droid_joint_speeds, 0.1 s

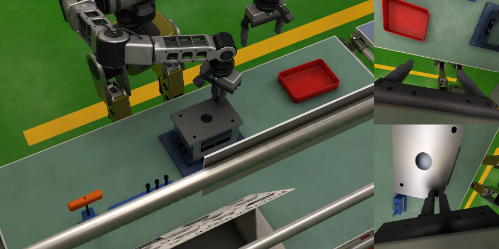R joints 107 10 -104 82 -72 82 138, 455 5 1068, 0 0 -100, -93 -36 0, 12. L joints 125 56 -108 117 -68 91 -128, 370 221 1134, 0 0 -100, -11 -99 0, 110. Torso joints 476. Base. Camera 1295 -699 2374, -49 35 -80, 56 83 2

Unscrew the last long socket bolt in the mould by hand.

[-0.13, 0.03, 0.18, 0.01, -0.16, 0.13, -2.05, 1.00, 0.00, 0.00, 0.00, 0.00, 0.00, 0.00, 0.00, 0.00, 0.000, 0.000, 0.000, 0.00]
